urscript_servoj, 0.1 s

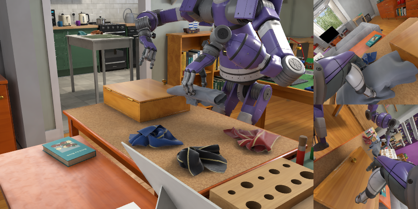R joints 53 81 -40 131 94 -49 -57, 379 -205 965, 34 0 -94, 0 100 0, 59, tips 15 -4 124, 15 96 127, 6 43 75, -10 40 66. L joints 35 44 -13 132 32 -91 34, 442 231 938, 0 0 -100, -100 3 0, 60, tips 17 2 124, 21 -74 125, 4 -72 126, -13 -70 122. Torso joints 454. Base. Camera 1199 1093 1239, -54 -79 -30, -83 56 -1
servoj([0.9226, 1.4212, -0.6990, 2.2943, 1.6447, -0.8542, -0.9910]) # right
rq_move(100) # right
set_thumb([0.015, -0.004, 0.124]) # right
set_index([0.015, 0.096, 0.127]) # right
set_middle([0.006, 0.043, 0.075]) # right
set_ring([-0.010, 0.040, 0.066]) # right
servoj([0.6184, 0.7733, -0.2273, 2.3013, 0.5639, -1.5806, 0.5980]) # left
rq_move(96) # left
set_thumb([0.017, 0.002, 0.124]) # left
set_index([0.021, -0.074, 0.125]) # left
set_middle([0.004, -0.072, 0.126]) # left
set_ring([-0.013, -0.070, 0.122]) # left
set_torso([0.454])
set_base([0.000, 0.000, 0.0000])

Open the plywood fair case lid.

servoj([0.9068, 1.3865, -0.7235, 2.3594, 1.5219, -0.8426, -0.8784]) # right
rq_move(140) # right
set_thumb([0.015, 0.010, 0.125]) # right
set_index([0.015, 0.090, 0.125]) # right
set_middle([0.006, 0.043, 0.074]) # right
servoj([0.6213, 0.7732, -0.2276, 2.3004, 0.5670, -1.5843, 0.5980]) # left
rq_move(135) # left
set_thumb([0.016, -0.022, 0.124]) # left
set_index([0.021, -0.062, 0.123]) # left
set_middle([0.004, -0.065, 0.124]) # left
set_ring([-0.013, -0.066, 0.121]) # left
